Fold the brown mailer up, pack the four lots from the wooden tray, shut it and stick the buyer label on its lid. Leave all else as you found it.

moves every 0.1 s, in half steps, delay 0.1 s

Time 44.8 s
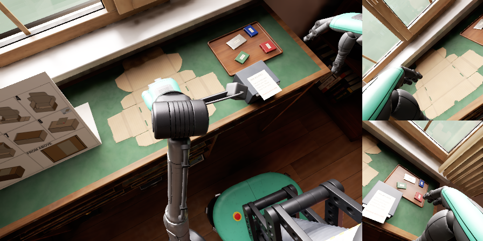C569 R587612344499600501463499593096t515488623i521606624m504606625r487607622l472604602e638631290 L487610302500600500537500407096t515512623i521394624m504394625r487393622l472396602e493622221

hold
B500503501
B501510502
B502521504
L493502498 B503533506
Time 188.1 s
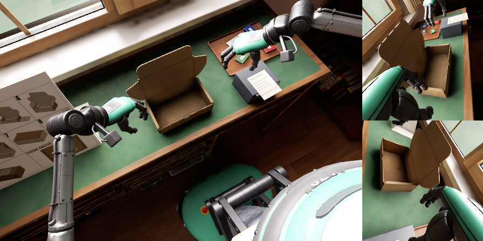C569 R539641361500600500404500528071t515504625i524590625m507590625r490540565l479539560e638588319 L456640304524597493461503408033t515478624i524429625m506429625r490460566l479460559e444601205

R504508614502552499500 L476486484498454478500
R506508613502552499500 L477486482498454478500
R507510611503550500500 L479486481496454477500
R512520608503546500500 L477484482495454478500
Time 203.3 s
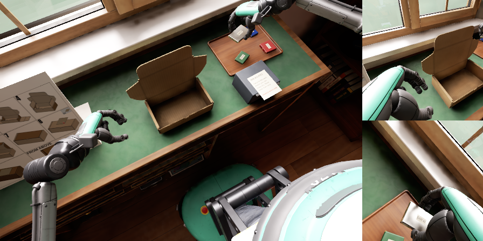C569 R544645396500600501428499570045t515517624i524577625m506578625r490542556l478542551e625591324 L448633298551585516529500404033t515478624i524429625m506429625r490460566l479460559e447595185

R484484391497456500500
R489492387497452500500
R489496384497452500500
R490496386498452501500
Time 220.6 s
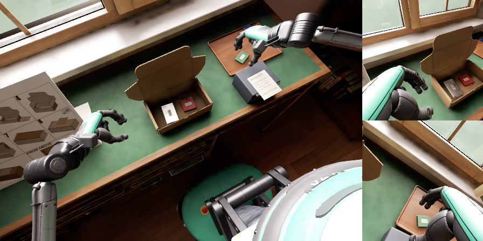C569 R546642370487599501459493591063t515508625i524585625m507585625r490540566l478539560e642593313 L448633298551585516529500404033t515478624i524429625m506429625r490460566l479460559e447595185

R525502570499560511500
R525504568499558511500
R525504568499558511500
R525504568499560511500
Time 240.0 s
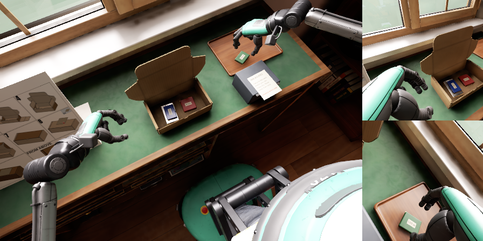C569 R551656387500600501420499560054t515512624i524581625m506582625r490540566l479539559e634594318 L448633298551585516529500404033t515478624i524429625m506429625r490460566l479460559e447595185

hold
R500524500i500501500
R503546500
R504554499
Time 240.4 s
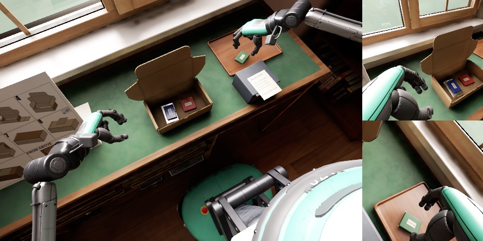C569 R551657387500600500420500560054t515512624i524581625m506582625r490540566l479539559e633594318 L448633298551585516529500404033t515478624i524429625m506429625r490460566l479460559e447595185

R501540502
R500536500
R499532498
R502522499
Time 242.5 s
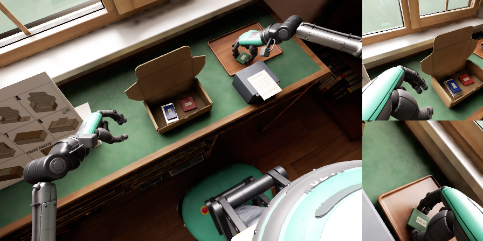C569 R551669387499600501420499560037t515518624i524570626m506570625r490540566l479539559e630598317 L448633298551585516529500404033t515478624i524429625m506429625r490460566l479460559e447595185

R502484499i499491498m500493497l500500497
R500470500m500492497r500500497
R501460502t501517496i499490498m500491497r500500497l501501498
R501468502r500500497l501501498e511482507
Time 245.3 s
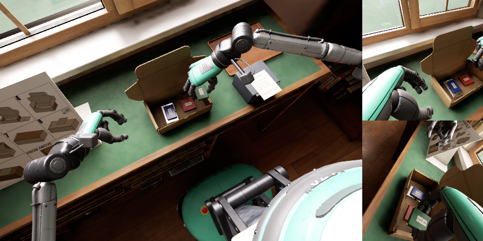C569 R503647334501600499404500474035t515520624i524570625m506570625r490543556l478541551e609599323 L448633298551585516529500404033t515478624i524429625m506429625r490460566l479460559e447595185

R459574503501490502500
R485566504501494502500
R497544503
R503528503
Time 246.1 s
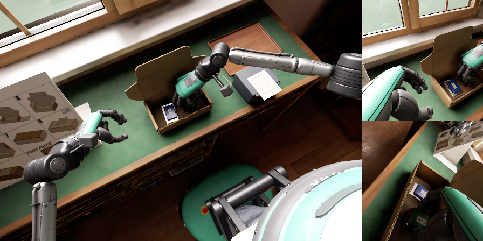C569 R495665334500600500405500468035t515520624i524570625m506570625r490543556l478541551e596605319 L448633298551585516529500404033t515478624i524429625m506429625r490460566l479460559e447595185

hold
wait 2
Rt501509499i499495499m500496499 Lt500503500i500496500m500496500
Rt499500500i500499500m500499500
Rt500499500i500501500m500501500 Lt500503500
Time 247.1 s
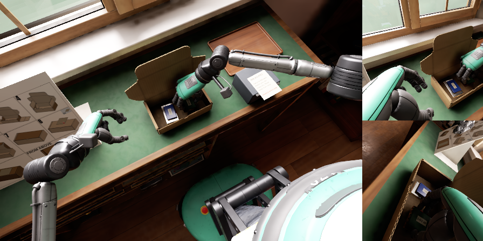C569 R495666334500600501405500468040t515517625i524573626m506573626r490543556l478541551e596605319 L448633298551585516529500404040t515481624i524426625m506425625r490460566l479460559e447595185

Rt500499500l500498505
Ri500503500r500497504
Rr500499505
Rr500499505l501500502
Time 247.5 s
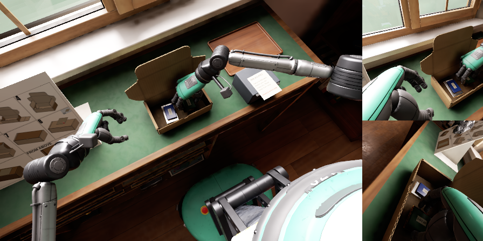C569 R495666334500600501405500468047t515516624i524578626m506578626r490540561l478539556e596605319 L448633298551585516529500404040t515481624i524426625m506425625r490460566l479460559e447595185

R500498500r500500504
R500474500l500500502 L498498507500498500500
R502430496r500500501l500500502 L495496519502496499500
R520404496497508500500 L493494529502496496500
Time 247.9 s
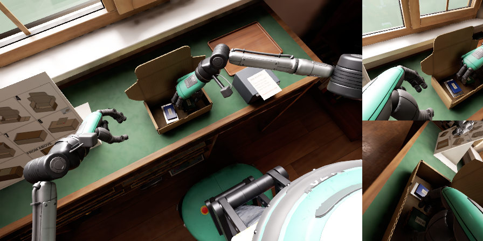C569 R495663334500600501405500468047t515516624i524578626m506578626r490540565l478539558e596605319 L447633299551585516530500405040t515481624i524426625m506425625r490460566l479460559e447595185

R551412496489524499500e569476520 L493494532503494495500
R582432499482540497500l500500501 L491494533503494495500
R601446499479550497500 L493494532503494495500
R597456507476556499500 L490492532505494496500
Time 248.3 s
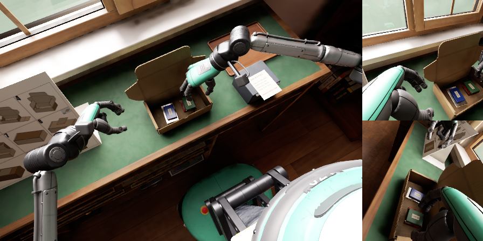C569 R506646333500600493401499486047t515516624i524578626m506578626r490540566l478539559e609600322 L446632306553582520533501406040t515481624i524426625m506425625r490460566l479460559e446598190

R580466521473556505500 L492494530505494496500
R562472534471556509500 L491496533503494495500
R555474540469556510500 L491496533502494496500
R555474540469556510500 L491496533502494496500
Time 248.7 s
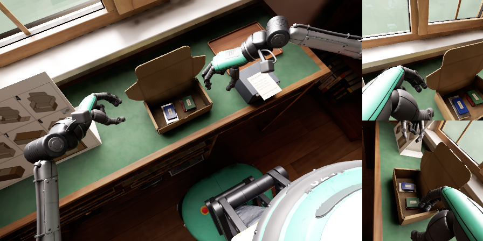C569 R521639337490597477403496525047t515516624i524578626m506578626r490540566l478539560e628597319 L444631313555580524537502407040t515481624i524426625m506425625r490460566l479460559e446601196

R553474539472556510500 L490494532505494496500
R549476540473554512500 L492494530505494496500
R539476543475554513500 L492494530505496496500
R508478553477550516500 L490494532503496495500
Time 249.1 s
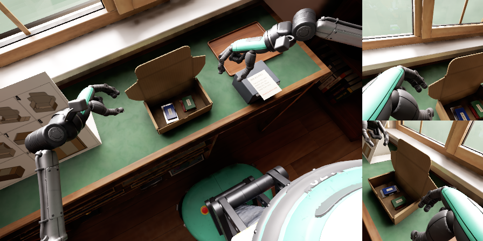C569 R531634345471589466420497560047t515516624i524578626m506578626r490540566l478539560e641593314 L442630319556578527540503409040t515481624i524426625m506425625r490460566l479460559e446603202

R466480568483548520500 L491496533503494495500
R435482578485546523500 L491496533502494496500
R423482583486544524500 L491496533502494496500
R437486565491536521500e443530513 L491494526503496497500
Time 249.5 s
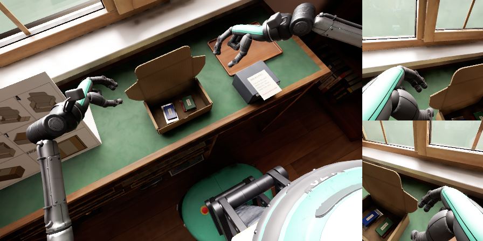C569 R521629361445577468447497585047t515516624i524578626m506578626r490540566l478539560e635598315 L440629327558575531544503410040t515481624i524426625m506425625r490460566l479460559e447605210

R466492534
hold
hold
hold
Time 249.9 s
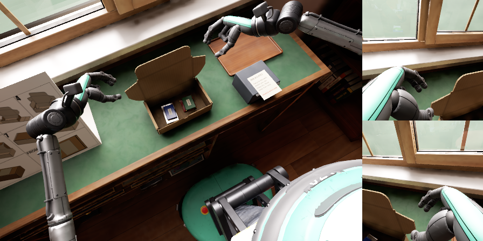C569 R516628366439574472455496589047t515516624i524578626m506578626r490540566l478539560e632599316 L440629328559574532545504411040t515481624i524426625m506425625r490460566l479460559e447605211

hold
hold
R498500501
L499500498
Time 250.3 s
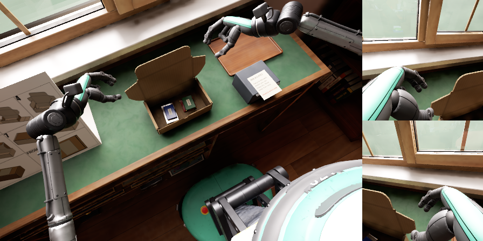C569 R516628366439574472454496589047t515516624i524578626m506578626r490540566l478539560e632599316 L440629328558574532545504411040t515481624i524426625m506425625r490460566l479460559e447605211

hold
hold
hold
R488514495t500505500i500494500m500494500 L511512507t500494500i500505500m500504500
R478526490 L523526512
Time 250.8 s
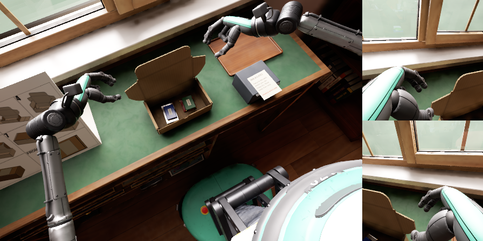C569 R516629366439574472455496589044t515517625i524577626m506576626r490540566l478539560e631600316 L440630329558575532545504411038t515480624i524427625m506426625r490460566l479460559e447605211

R472536485t500505500i500494500m500494500 L528534515t500495500i500505500m500504500
R471534488500502500500t500504500i500494500m500494500 L527534514t500496500i500505500m500504500
R471534488t500504500i500494500m500494500 L530534514t500496500i500505500m500504500
R474530488t500504500i500494500m500494500 L527530514t500496500i500505500m500504500
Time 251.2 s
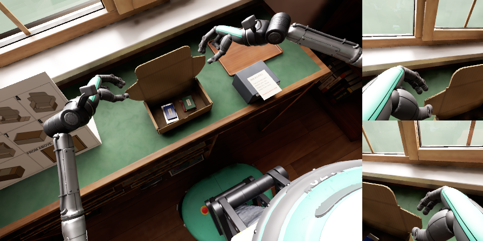C569 R510636363439574472455496589030t515523625i524568626m506568626r490540566l478539560e626604314 L446637332559574532545503411025t515473624i524434625m506432625r490460566l479460559e450609213

R485520492t500505500i500494500m500494500 L518520509t500496500i500505500m500504500
R493508495t500505500i500494500m500494500 Lt500496500i500505500m500504500
Rt500505500i500494500m500494500 L500500500t500496500i500505500m500504500
Rt500505500i500493500m500494500 Lt500496500i500505500m500504500
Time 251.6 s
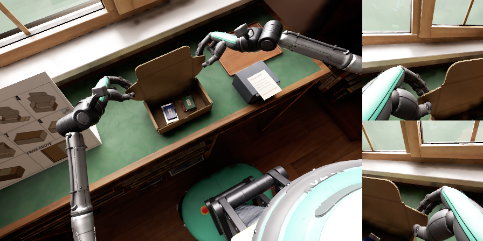C569 R508638362439574472455496589018t515528625i524561626m506561626r490540566l478539560e624605314 L448639333559574532545503411016t515469624i524439626m506436625r490460566l479460559e451610214

Rt500505500i500493500m500494500 Lt500496500i500505500m500504500
Rt500506500i499493500m500494500 Lt499496500i500506500m500505500
Rt500506499i499499499m500494499 Lt499496500i500506500m500505500
Rt500506500 Lt500495500m500505500
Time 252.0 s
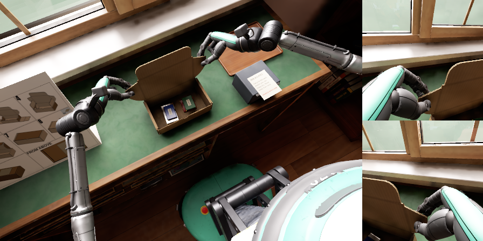C569 R508638362439574472455496589004t515535625i524554627m506553626r490540566l478539560e624605314 L448639333559574532545503411005t515464625i524446626m506442625r490460566l479460559e451610214

Rt500505500 Lt500500499m500505500
R499498498500502500500t500503499i500496500m500498499 L502500499500496500500t500500499m500505500
R500500494499516498500t501510496i499492498m500494497r500500498l501500498 L503500495499484498500t500494498i499505498m500501499
R503500487497530500500t502518492i498489496m499490494r500500497 L508500491497470497500t501485496i498508497m500503497r500500498l500500499
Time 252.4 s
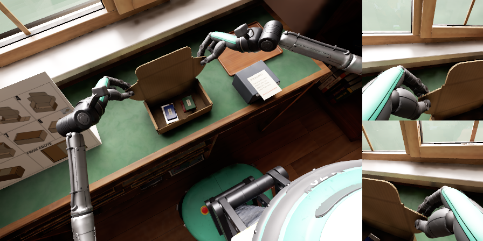C569 R508638362438574474458497591000t515538624i524552626m506552626r490540565l479539559e624606313 L448639333557574534548503413001t515464624i524448626m506448625r490460566l479460559e452610212

R504498483497540500500t502520492i498490496m499489494l501500497 L508498488497460497500t502479493i497510496m499506496r500500497l500500497
R504498483497542500500t502520492m499489494r500500497 L511498488499458498500t502478491i497511495m499508495r500500497
R501498486497542500500r500500497l500500498 L512498490499460498500t503480492i497512495m499510495r500500497l501500498
R500498484497542500500t503520492m498488494r500500497l500500498 L515500490499460498500r500500497l501499498
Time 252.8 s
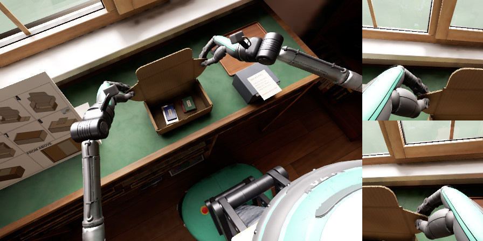C569 R508638360434574488481499598000t515538624i524551625m507551625r491540562l479539556e623612307 L449639331548574546568501427000t514460624i525449626m506446625r490460563l479460556e455612208

R497498481499542498500r500500497l500501498 L518500490499458498500r500500497l501499498
R496498477500542500500 L522498492499458498500r500500497l500500498
R491498474500542500500m496487493r499501498l500501498 L528498492499458498500r500499497l500500498
R486498468500542500500e445530460 L533498493502460499500
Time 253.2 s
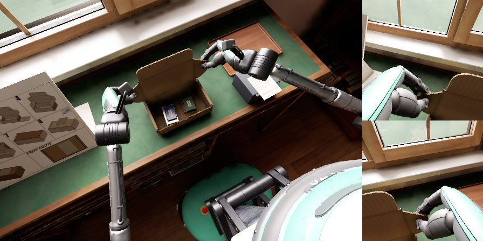C569 R509638357434575509513499599000t514539624i524550625m509552626r490540558l479540553e616622296 L451639329532575558588500452000t513460624i526450625m506445625r490460559l479460553e469622206

R478498464498538501500 L541500497502464499500t506481493m500512494l500499498
R469496460500532503500t505519492m496486492r500501499l500501498 L550500500502470499500t506482493i495512495r499499498
R464498463501524502500i496489495m497489493 L553500508499476498500
R462500464500516500500 L552500512500484500500t503481492i494516493m498507496r500499499l500499499
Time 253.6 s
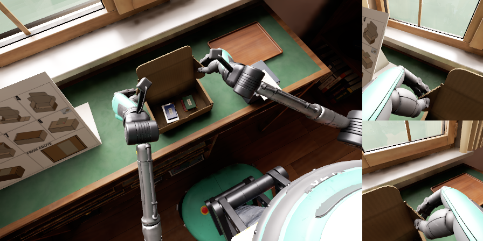C569 R507638352437574524535500594000t517538624i525554626m508550625r490541557l478541552e608625291 L456638328518574564596500472000t517460624i526445627m507449624r490459557l478459552e480627208

R468500474t500520492m497490495r500501499 L539500512i494518493m498505497r500498499
L529502510500502497500t499479491i494518493
hold
hold
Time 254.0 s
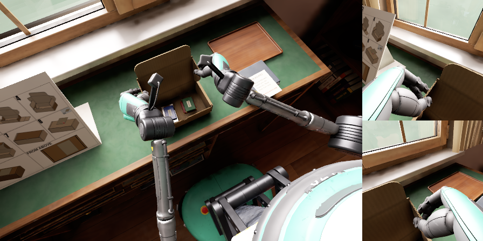C569 R504637350440575529542498591000t521540624i522559627m506551626r490542556l478542551e601626288 L459638328512575566598501480000t520460624i525440628m505449623r490457556l478458551e487629210

hold
hold
R489502491t498509496i499491497m500494497 L514502507t498490496i498511497m500503498
R492500494t500499500i500499500m500499500 L509502505t500501500i500501500m500501500
R496500495i500501500m500501500 L507502502i500499500m500499500
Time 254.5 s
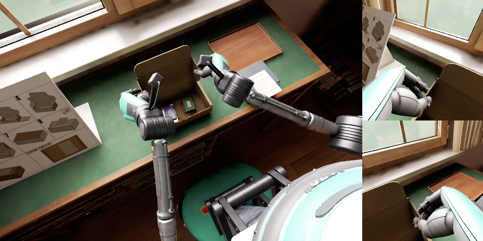C569 R504637350440575529541498591001t521540624i522559627m505552626r490542556l478542551e601626288 L459638328513574566598501480001t520459624i524439628m505448624r490457556l478458551e487629210

R502500499t499499500i500501500m500502500 L502500499t500502500m500499500
R507500502t499498500i500501499m500502499 L496500498t499502500i499499500m500498500
R511498501t500497500i499501500m500503500 L494498492t499503500i499499499m500497500
R535490479t498491501i500507499m500511500r500500503l500499503e538500492 L496492461t498508500i500491498m500490500r500502504l500502503
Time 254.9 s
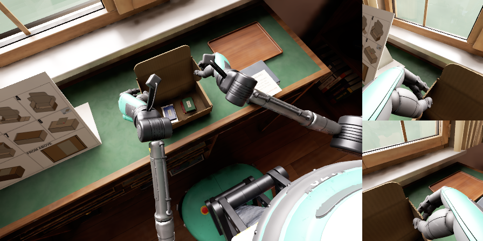C569 R505637350439574527540500592006t521537624i522562627m505554626r490542556l478542551e603626288 L459638328515574565597500478006t520462624i524436629m505446624r490457556l478458551e486629210

R563482460t496488500i501510498m500516499r500499504e566500482 L495482426t496512500i499491496m501484500l500501503
R588476471t496492500i501506498m501515498r500497504l501498506e585494483 L469476414t496509500i500495497m501484500r500502507l501502505
R591480502500498500500t497496500i501501499m501507499r500499505e586486493 L445480428500504500500t497505500i500501499m501492501l500500503
R560494528502486499500t498499500i501498500m500499500r500500504l500500503e576478512 L442496468500516503500m500501501r500500504l500500503
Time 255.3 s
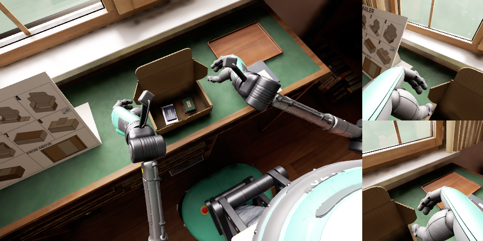C569 R520633345438574526539500592030t517526624i523570625m506572624r490540562l479539557e618625285 L453634313516574565597500476030t516473624i524429625m506428624r490460563l478460556e482625195

R525510539504472499500r500501503l500500502 L457510505501528504500t499501500i500502501m500504501r500500502l500500502
R503516541506464498500i500499500r500500502 L465516524502536506500r500500502
R501516541506462498500r500500502 L468516524502536506500i500501500l500500501
R501514538504462499500l500500501 L468514521502538506500r500500501
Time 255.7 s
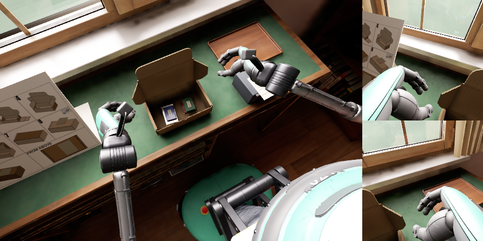C569 R523635352435574517521497598028t516526624i524569625m506569625r490540565l478539559e627621289 L447636315526574562591503459028t515474624i524431626m506431625r490460565l478460558e473621192

R502514537506462500500r500500501 L470514520502538506500l501500501e419448500
R502514537506462500500 L468514521504538505500e417440507
R500514537506464500500 L471516522504534505500
R501508526503478500500 L478510514503522503500l500501501
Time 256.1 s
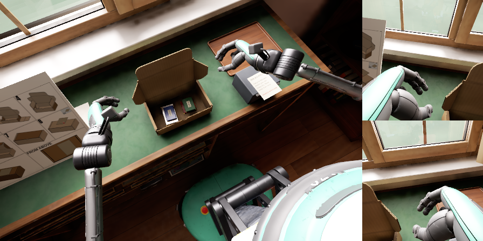C569 R523638358433574502495493600027t515526624i523569625m506569625r490540566l478539559e634614297 L442639319538574555577507437028t515474624i524432625m506431625r490460566l479460559e458611192

R502504512
hold
R502498499
hold
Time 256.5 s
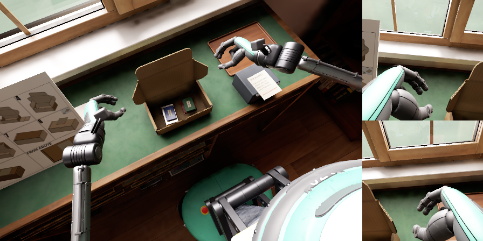C569 R523639361433574498489492599027t515526624i523569625m506569625r490540566l478539559e636610300 L440640319541574553573508432028t515474624i524432625m506431625r490460566l479461560e452606194

hold
R490502503502486499500 L503500513498516501500
R480502504502472496500 L504502523497532503500
R475500508502464496500 L499500530498540504500
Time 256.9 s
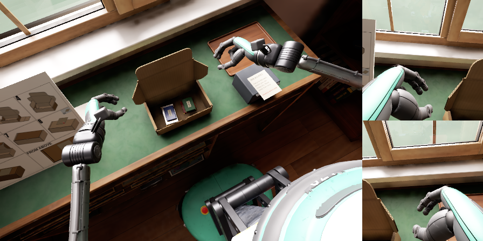C569 R522639361434575495483491598027t515526624i523569625m506569625r490540566l478539559e636610301 L441640321544575550568508427028t515474624i524432625m506431625r490460566l479461560e451606194

R475500508500464497500 L499500527500540503500
R476500509502464499500e491456552 L500498528500540503500
R477498506502464499500 L503498529500540503500
R478498508500466497500 L506498529498540504500
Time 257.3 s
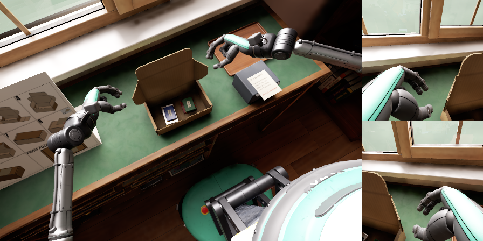C569 R517640361438576480459491591027t515526624i523569625m506569625r490540566l478539559e634603311 L441641326554576535545509411028t515474624i524432625m506431625r490460566l479461560e445601204

R475498505500468497500 L508498528498536504500
R468498496502478499500 L521498525500524503500
R460498484 L535498520
R458498475 L546500514500502500500
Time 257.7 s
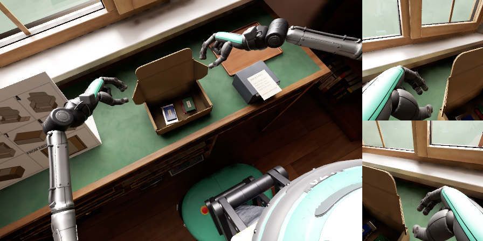C569 R510640361444577470443491582027t515526624i523569625m506569625r490540566l478539559e628598318 L445641332559577523525509404028t515474624i524432625m506431625r490460566l479461560e446603217

R458498472 L549498511
R458500472 L548498514
R457500476 L547498515
R456500479 L545500520
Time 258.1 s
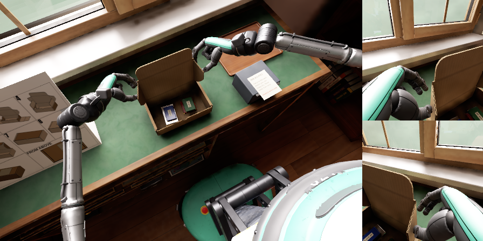C569 R503640356444577470443491582028t514526624i523569625m506569625r490540566l478539559e624601318 L453640334559577522525509404028t514475624i524432625m506431625r490460566l479461560e447604217

R456500482 L542500522
R468500487t502500501 L530502517
Rt503500501 Lt503499501
Rt503501500 Lt504499501
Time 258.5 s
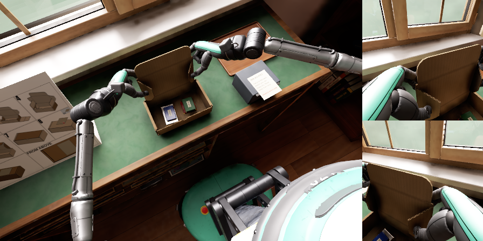C569 R496640353444577470443491582029t513525624i523569625m506569625r490540566l478539559e618604318 L460641337559577522525508404028t513475624i524432625m506431625r490460566l479461560e448606219

Rt502501500
hold
hold
Rt501501500i500496500m501496501 Lt501497499i500505500m500505500
hold
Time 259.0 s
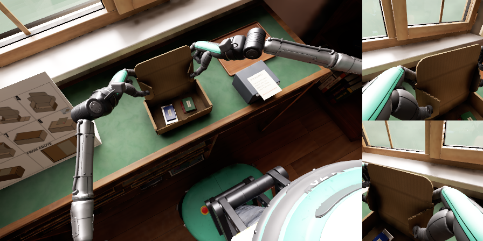C569 R496640353444577470443491582029t514524625i523569625m506569625r490540566l478539559e617604318 L460640337559577522525509404028t515475625i524432625m506432625r490460566l479461560e448606219

Ri500501500m500495500 Lt500498500i500505500m500505500
Rm500494500 Lt500499500i500500499m500505500
Ri500501500m500494500 L500498500m500505500
Rt501502500m500499500 Lm500505500
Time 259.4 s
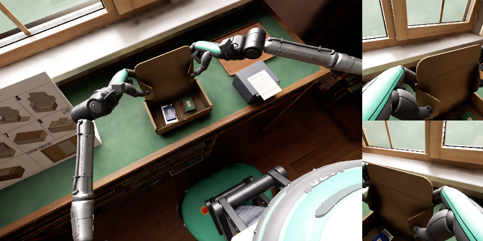C569 R496640353444577470443491582026t514524625i523569625m507562626r490540566l478539559e617604318 L460640337559577523525509404023t514475625i524435625m506439625r490460566l479461560e448606219

Rt502517496i499493499m499494497r500500499l501500499 Li500498501m500505500
Rt504531489i498486496m499487493r500500497l501500497 Lt502489498i500501500m500503498
Rt505538483i498481493m499482490 Lt503474492i499509497m500510494r500500498l500500498
Rt503526488r500500497l501500497 Lt505463485i498516495m499516491r500500497l501500497
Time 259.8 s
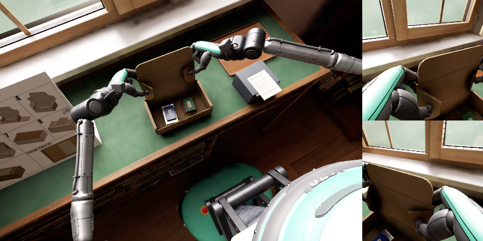C569 R496640353444577470443491582001t516541620i522560623m506555622r490540564l479539557e617604318 L460640337559577522525509404013t515468623i523437624m506442625r490460565l479461559e448606220

Rt500514494i499489496m499488495r500500497 Lt504467485i498515495m498518490r500500497
Rt499511496i499491497m499490496r500500497l500500498 Lt502480491i498513496m498516492r500500497l501499497
Rr500500497l500500498 Lt500488495i499508497m497512494r500500497
Rt500515495i499489497m499489495r500500497l500500498 Lr500500497l500500498
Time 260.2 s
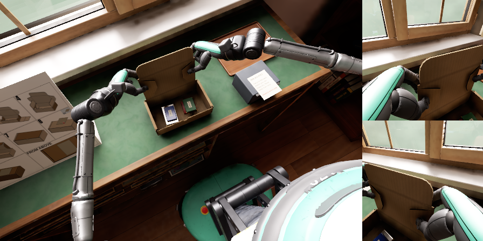C569 R496640353444577470443491582001t516540621i523559623m506554623r490540561l479540555e617604318 L460640337559577523525509404000t517460621i523443623m509447623r490460562l479460556e448606220

Lt500484494i499509497m497513494r500500497l500500498
Rt499516494m500488495r500501498l500501498 Ll500500498
Lt501483493r500499498l500499498
Rt499518493i498489496m500488494 Lt501481492r500499498l500499498
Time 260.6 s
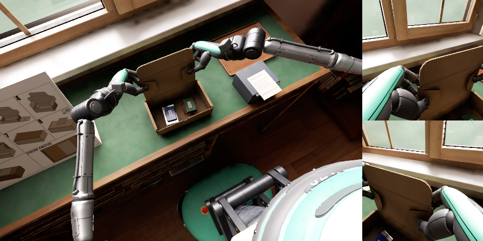C569 R496640353444577470443491582001t516540622i523558624m506553624r491541558l479540552e617604318 L460640337559577523525509404000t515461622i523444623m502449623r490460558l479460553e448606219

Rr499501499l500501499
hold
Lt500481493i498509497m503512494r499499499l500499499
Rr500501499
hold
